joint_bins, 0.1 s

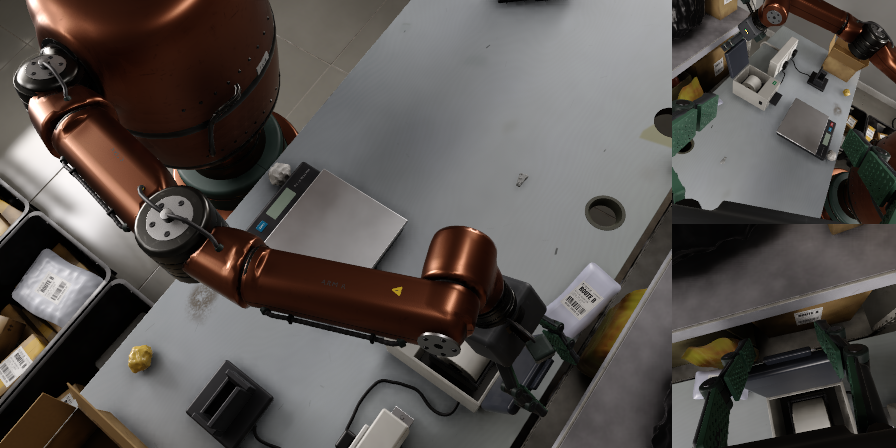R joints 99 35 -74 35 -101 62 24, 927 -149 1001, 60 0 -80, 0 -100 0, 74. L joints 85 76 -30 72 -50 95 -37, 578 257 1325, 20 -79 -58, -95 -29 6, 138. Torso joints 304. Camera 861 -358 1877, -33 24 -91, 79 60 -13

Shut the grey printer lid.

128 137 126 148 125 130 140 138 128 128 128 128 128 128 128 255 128
